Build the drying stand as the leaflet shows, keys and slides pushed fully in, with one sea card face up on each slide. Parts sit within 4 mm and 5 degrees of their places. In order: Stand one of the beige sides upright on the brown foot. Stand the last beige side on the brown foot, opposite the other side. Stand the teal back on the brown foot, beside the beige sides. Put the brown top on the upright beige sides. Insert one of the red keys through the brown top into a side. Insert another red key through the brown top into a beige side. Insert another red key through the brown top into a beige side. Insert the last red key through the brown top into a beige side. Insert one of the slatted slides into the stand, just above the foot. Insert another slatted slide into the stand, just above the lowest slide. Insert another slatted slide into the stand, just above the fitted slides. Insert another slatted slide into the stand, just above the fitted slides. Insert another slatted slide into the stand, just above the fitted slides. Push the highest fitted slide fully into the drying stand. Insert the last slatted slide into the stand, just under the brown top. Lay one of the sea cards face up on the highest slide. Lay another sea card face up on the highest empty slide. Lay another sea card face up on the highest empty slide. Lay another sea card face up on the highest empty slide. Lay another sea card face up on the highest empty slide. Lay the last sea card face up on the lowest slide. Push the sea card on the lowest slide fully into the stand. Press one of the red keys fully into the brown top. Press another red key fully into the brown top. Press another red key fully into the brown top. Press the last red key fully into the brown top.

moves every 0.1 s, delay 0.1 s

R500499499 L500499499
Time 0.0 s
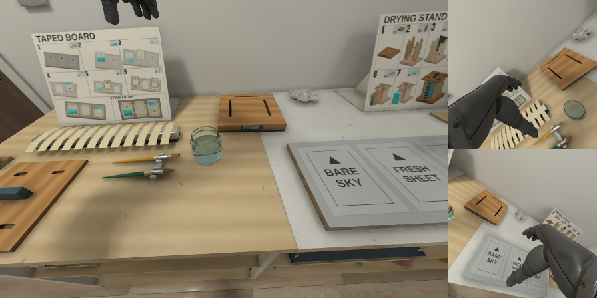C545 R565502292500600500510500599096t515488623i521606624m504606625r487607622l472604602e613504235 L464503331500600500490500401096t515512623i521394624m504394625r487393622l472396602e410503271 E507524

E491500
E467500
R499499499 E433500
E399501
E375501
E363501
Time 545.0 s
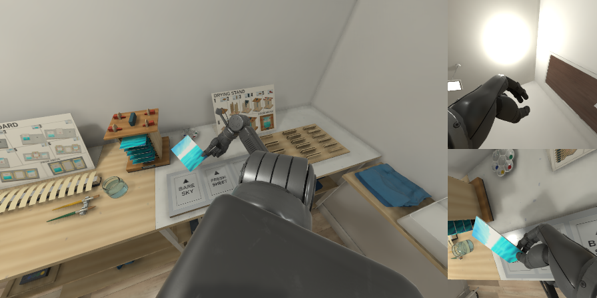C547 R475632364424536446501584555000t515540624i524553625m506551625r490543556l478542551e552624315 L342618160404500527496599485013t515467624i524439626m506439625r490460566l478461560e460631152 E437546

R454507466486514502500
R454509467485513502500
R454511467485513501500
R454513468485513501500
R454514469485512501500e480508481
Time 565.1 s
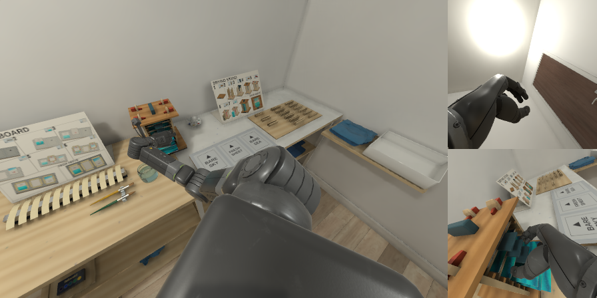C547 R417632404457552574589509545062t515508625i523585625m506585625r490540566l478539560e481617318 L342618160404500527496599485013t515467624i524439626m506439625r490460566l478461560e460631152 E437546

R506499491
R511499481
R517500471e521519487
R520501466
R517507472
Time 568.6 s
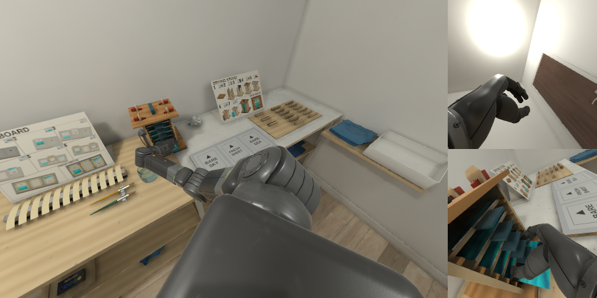C547 R417648404457552574589509545062t515508625i523585625m506585625r490540566l478539560e481617317 L342619160404500527496599485013t515467624i524439626m506439625r490460566l478461560e460631152 E437546

R512500481
R520501468
R524500461e531525479
R521503464e528520481
R516507474
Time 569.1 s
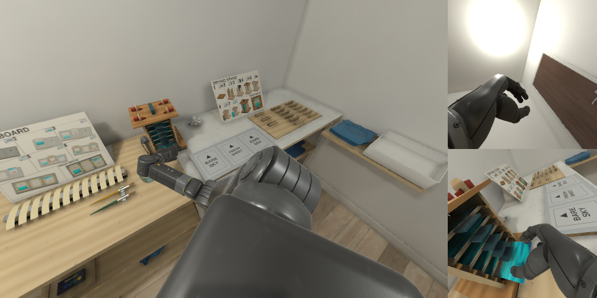C546 R425648390457552574589509545062t515508625i523585625m506585625r490540566l478539560e491626311 L342619160404500528496599485013t515467624i524439626m506439625r490460566l478461560e460631152 E437546

R507516488
R501522500
R494517512
R490507519
R487501523
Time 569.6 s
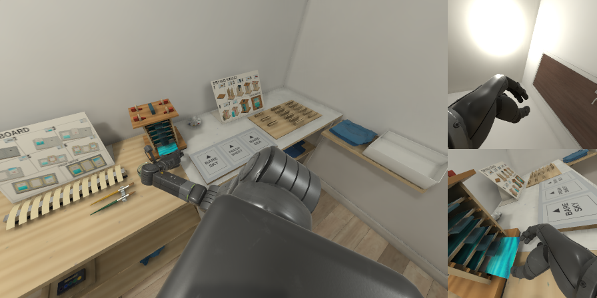C546 R425656390457552574589509545062t515508625i523585625m506585625r490540566l478539560e493628309 L342619160404500527496599485013t515467624i524439626m506439625r490460566l478461560e460631152 E437546

R487500524
R487499524
R487499524
R488499522
R490499518
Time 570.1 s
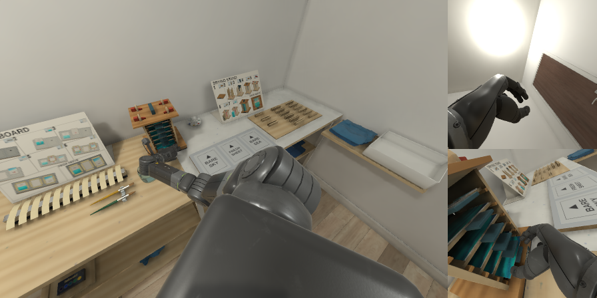C546 R419656401457552574589509545062t515508625i523585625m506585625r490540566l478539560e484621314 L342619160404500527496599485013t515467624i524439626m506439625r490460566l478461560e460631152 E437546

R495499510
R499499502
R504499494
R509499486
R514499477
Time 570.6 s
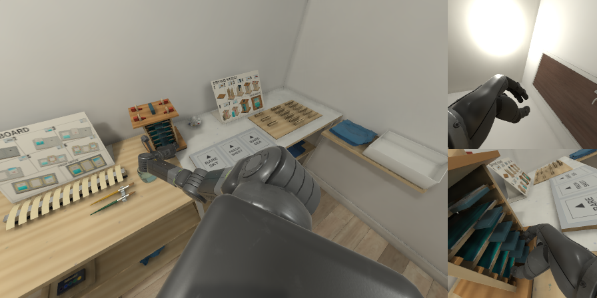C547 R418656402457552574589509545062t515508625i523585625m506585625r490540566l478539560e481617317 L342619160404500527496599485013t515467624i524439626m506439625r490460566l478461560e460631152 E437546

R518498471
R519493469
R519489470e526518485
R515488477
R510490484
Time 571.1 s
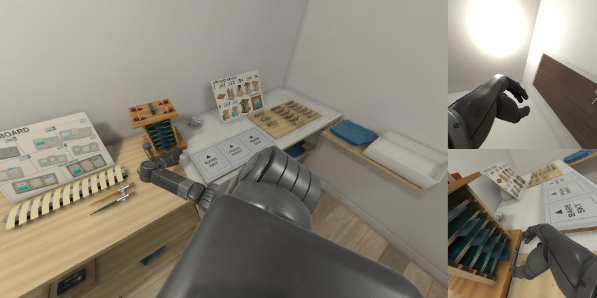C546 R427652387457552574589509546062t515508625i523585625m506585625r490540566l478539560e495629308 L342618161404500528496599485013t515467624i524439626m506439625r490460566l478461560e460631153 E437546

R505494492
hold
hold
hold
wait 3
R502490501
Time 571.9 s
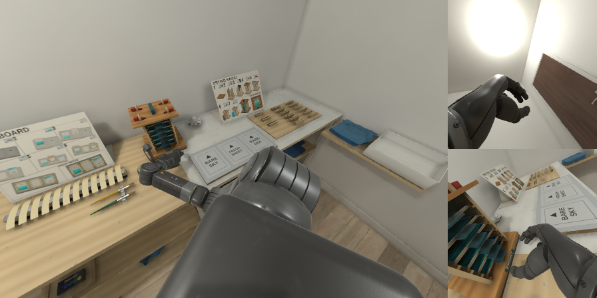C546 R428650385457552574589509545062t515508625i523585625m506585625r490540566l478539560e497630306 L342618160404500527496599485013t515467624i524439626m506439625r490460566l478461560e460631152 E437546

R504480501
R507467500
R511457499
R514450496e505499506
R517448493e505499507
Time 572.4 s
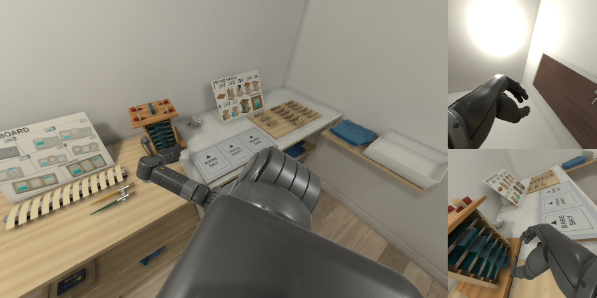C546 R431636384457552574589509545062t515508625i523585625m506585625r490540566l478539560e498630307 L342618160404500528496599485013t515467624i524439626m506439625r490460566l478461560e460631152 E437546

R519447490e503499506
R520449490e500498506
R519451490e498496508
R518454491e495495509
R514464494501500500500e495495509
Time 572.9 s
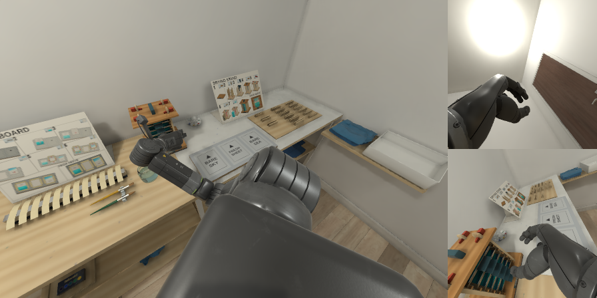C546 R440612379457552574588509546062t515508625i523585625m506585625r490540566l478539560e499629310 L342618160404500527496599485013t515467624i524439626m506439625r490460566l478461560e460631153 E437546

R510475498501499499500
R507487504501496498500
R506495510501494497500e506501500
R506500516501490495500e511504498
R507500518501487493500e518503503
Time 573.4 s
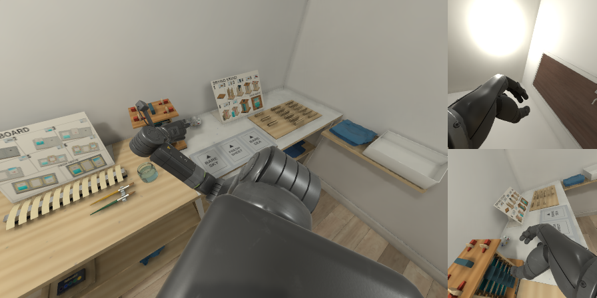C546 R445601380454552572586505551062t515508625i523585625m506585625r490540566l478539560e500629313 L342618160404500528496599485013t515467624i524439626m506439625r490460566l478461560e460631152 E437546

R508499519501485491500
R508498518501483490500
R507498516500483490500
R507497513500483489500
R506496511500484489500
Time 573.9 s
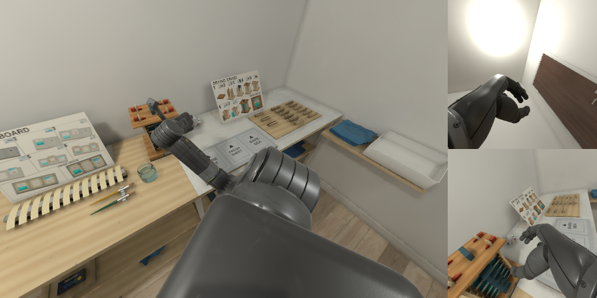C547 R448601388445560558568492573062t515508625i523585625m506585625r490540566l478539560e512628320 L342619160404500528496599485013t515467624i524439626m506439625r490460566l478461560e460631152 E437546

R505496509499484488500e522491520
R503495507499484488500
R503495507499484488500
R503495506498485488500
R502495505498485488500
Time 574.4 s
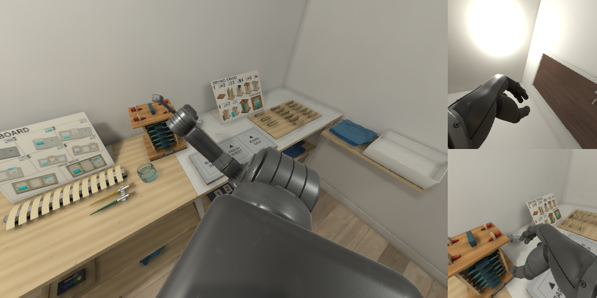C547 R450599391445573541541481589062t515508625i523585625m506585625r490540566l478539560e521622330 L342618160404500528496599485013t515467624i524439626m506439625r490460566l478461560e460631152 E437546

R501495504498485487500
R501495504498485487500
R501494504498485487500e514479522
R500494504498485487500e515476524
R500495505498485487500e511477522
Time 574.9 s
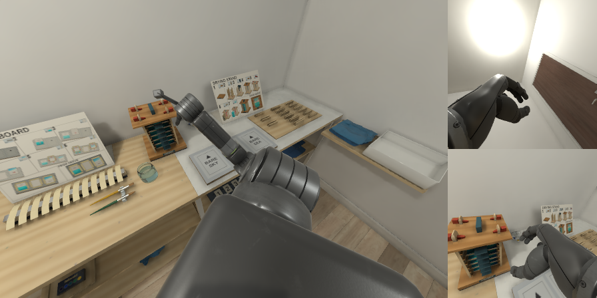C547 R451597392453585526514478597062t515508625i523585625m506585625r490540566l478539560e526616338 L342618160404500528496599485013t515467624i524439626m506439625r490460566l478461560e460631152 E437546

R499495505497485487500e505480518
R499495504497486487500
R499494504497486487500
R499495504497486487500
R498494505498485487500
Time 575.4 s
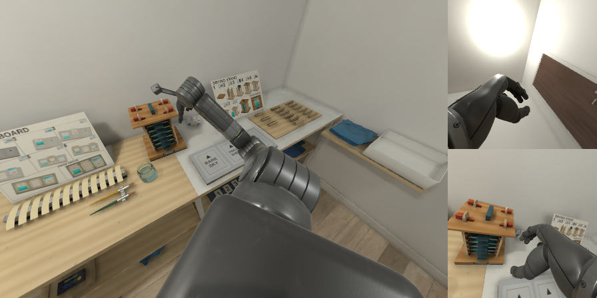C547 R451596394470595511484483597062t515508625i523585625m506585625r490540566l478539560e528605347 L342618160404500527496599485013t515467624i524439626m506439625r490460566l478461560e460631152 E437546

R498495504498486487500
R498495503498488489500
R499496502498491491500
R499497501498493494500
R499498500499496497500
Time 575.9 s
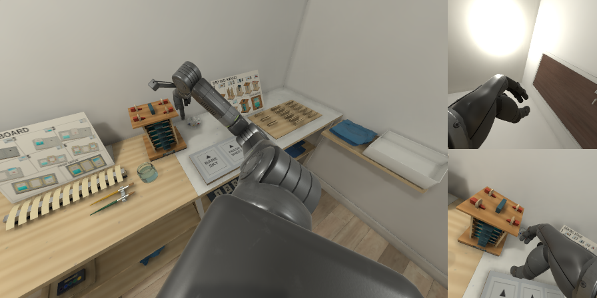C547 R452593396489599503460493591062t515508625i523585625m506585625r490540566l478539560e526595353 L342618160404500527496599485013t515467624i524439626m506439625r490460566l478461560e460631152 E437546

hold
hold
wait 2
R499500499
hold
R499500499
